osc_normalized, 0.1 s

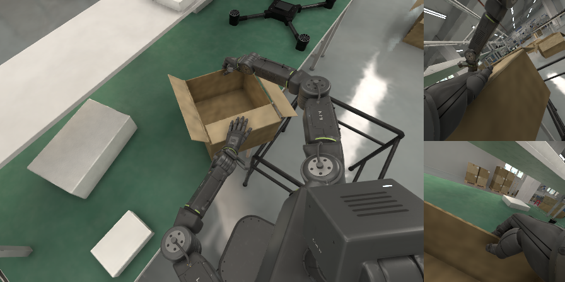R 566 -653 169, 37 13 -92, 70 -69 18, 1, tips 13 30 104, 18 43 106, 3 44 106, -11 43 102, -23 45 92. L 344 -359 150, -4 -50 -86, -20 85 -49, 25, tips 47 -87 62, 23 -121 81, 4 -129 86, -15 -122 82, -34 -104 71. Camera 229 63 979, 24 -39 -89, -89 -46 -4

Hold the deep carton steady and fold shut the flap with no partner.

[0.000, 0.000, 0.000, 0.000, 0.000, 0.000, 1.00, 0.000, 0.000, 0.000, 0.000, 0.000, 0.000, 0.000, 0.000, 0.000, 0.000, 0.000, 0.000, 0.000, 0.000, 0.000, 0.000, 0.000, 0.000, 0.000, 0.000, 0.000, 0.37, 0.000, 0.000, 0.000, 0.000, 0.000, 0.000, 0.000, 0.000, 0.000, 0.000, 0.000, 0.000, 0.000, 0.000, 0.000]
